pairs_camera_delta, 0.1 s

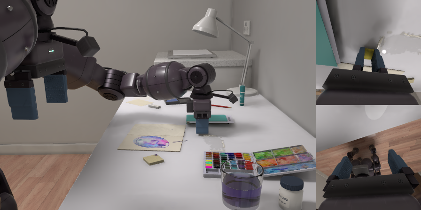R -195 -3 526, 3 97 25, -16 25 -95, 94. L 143 75 1009, 4 97 25, -11 25 -96, 21. Camera 1005, -3 -97 -26

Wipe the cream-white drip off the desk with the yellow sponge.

R: position x=+0 y=+0 z=+0 | L: position x=+5 y=+5 z=-4 rotation rx=+0.1 ry=+0.0 rz=+0.0 grip=-1
